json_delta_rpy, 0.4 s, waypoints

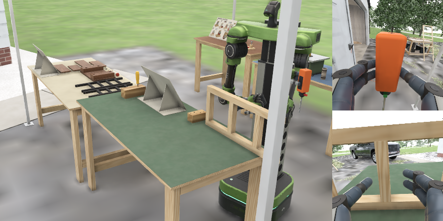R 398 46 958, 97 -26 1, -26 -96 3, 59, tips 0 -39 146, 12 38 147, -12 38 147. L 616 476 1284, 43 90 -12, 90 -43 0, 35, tips 0 26 144, 12 -26 146, -12 -26 146. Base. Camera 2264 1105 1815, -68 -62 -38, -67 74 0

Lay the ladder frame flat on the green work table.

{"right": {"position": {"x": 21.6, "y": 10.5, "z": 2.8}, "rotation": {"roll": 1.9, "pitch": 0.4, "yaw": -1.7}, "thumb": {"thumb_x": 0.0, "thumb_y": -0.2, "thumb_z": 0.0}, "index": {"index_x": 0.0, "index_y": 0.3, "index_z": 0.0}, "middle": {"middle_x": 0.0, "middle_y": 0.1, "middle_z": 0.0}}, "left": {"position": {"x": 0.0, "y": -0.2, "z": 0.6}, "grip": 0.16, "thumb": {"thumb_x": 0.0, "thumb_y": -33.3, "thumb_z": -14.1}, "index": {"index_x": 0.0, "index_y": 30.7, "index_z": -12.9}, "middle": {"middle_x": 0.0, "middle_y": 30.3, "middle_z": -12.4}}}
